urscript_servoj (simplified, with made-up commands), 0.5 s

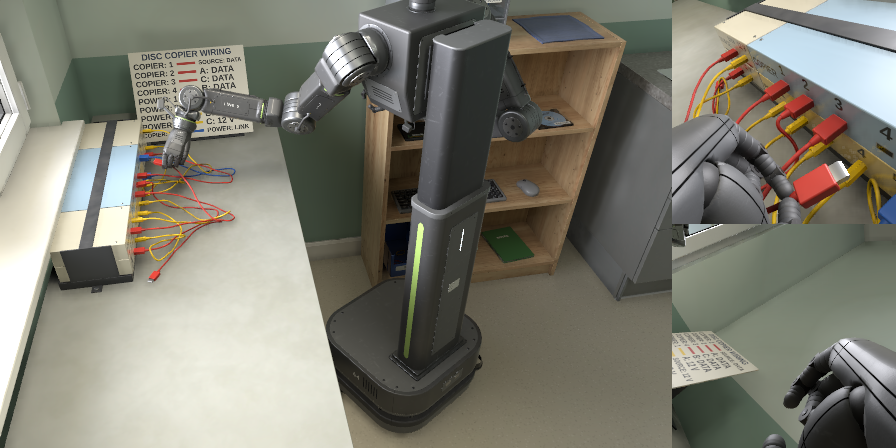R joints -45 8 -6 128 -53 23 41, 336 -105 936, 83 27 -49, 37 40 84, 13, tips 14 21 90, 14 57 91, 6 37 62, -9 34 55, -18 32 51. L joints 40 -7 51 80 -68 -81 95, 478 515 888, 30 23 -93, 72 -69 7, 0, tips 14 -31 91, 16 -43 92, 6 -38 52, -8 -36 47, -18 -35 42. Torso joints 785. Base. Camera -881 1089 1783, 59 -52 -62, -66 -75 1
right: servoj([-0.7788, 0.1321, -0.0977, 2.2412, -0.9267, 0.3940, 0.7148])
right: rq_move(213)
right: set_thumb([0.014, 0.021, 0.090])
right: set_index([0.014, 0.057, 0.091])
right: set_middle([0.006, 0.037, 0.062])
right: set_ring([-0.009, 0.034, 0.055])
right: set_little([-0.018, 0.032, 0.051])
left: servoj([0.6963, -0.1292, 0.8874, 1.3991, -1.1830, -1.4088, 1.6651])
left: rq_move(255)
left: set_thumb([0.014, -0.031, 0.091])
left: set_index([0.016, -0.043, 0.092])
left: set_middle([0.006, -0.038, 0.052])
left: set_ring([-0.008, -0.036, 0.047])
left: set_little([-0.018, -0.035, 0.042])
set_torso([0.785])
set_base([0.000, 0.000, 0.0000])

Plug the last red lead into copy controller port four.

right: servoj([-0.7805, 0.1313, -0.0966, 2.2418, -0.9258, 0.3961, 0.7139])
right: set_index([0.014, 0.057, 0.092])
left: servoj([0.8825, -0.0442, 1.0434, 1.0404, -1.3966, -1.4125, 2.0306])
left: rq_move(254)
left: set_thumb([0.017, -0.050, 0.079])
left: set_index([0.020, -0.027, 0.079])
set_base([0.000, 0.000, -0.0001])
